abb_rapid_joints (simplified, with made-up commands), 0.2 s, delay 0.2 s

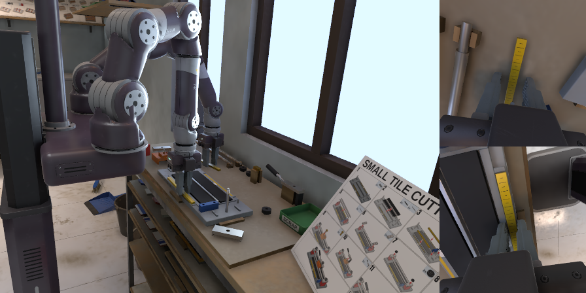R joints -25 16 49 115 -5 0 120, 276 -90 50, 0 0 -100, -100 1 0, 16. L joints -6 51 20 82 0 27 -74, 497 140 28, 0 0 -100, -99 -17 0, 34. Torso joints 754. Base. Camera -117 -946 497, 49 82 -30, 86 -50 6
T_ROB_R: MoveAbsJ [-24.6,16.0,49.5,114.7,-4.9,-0.2,120.1], v10, fine, tool0;
T_ROB_R: g_MoveTo 15.8;
T_ROB_L: MoveAbsJ [-6.4,50.8,20.0,82.1,0.1,27.2,-73.9], v10, fine, tool0;
T_ROB_L: g_MoveTo 33.8;
Set_torso [754.4];
Set_base [0.0,0.0,0.0];

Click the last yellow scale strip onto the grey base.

T_ROB_R: MoveAbsJ [-29.3,14.0,48.8,113.6,0.5,3.6,119.5], v100, fine, tool0;
T_ROB_L: MoveAbsJ [-6.4,51.1,18.3,83.4,0.1,27.2,-73.8], v40, fine, tool0;
Set_torso [751.8];
Set_base [0.1,-0.1,0.0];
